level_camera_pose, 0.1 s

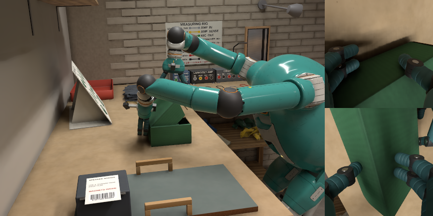R 26 288 1248, -11 99 -7, -99 -11 2, 45, tips 0 -32 146, 12 30 146, -12 29 146. L -90 406 1206, -12 83 54, 7 -54 84, 55, tips 0 36 146, 12 -36 146, -12 -36 146. Base. Camera 455, -1 27 96, 100 3 0
R507572562489599493401489502045t500500500i500500500m500500500 L477602551488583554507446584055t500500500i500500500m500500500 B500500500

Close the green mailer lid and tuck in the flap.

R503575561494600494400494502042t500503499m500500499 L477602551489584554507447584055
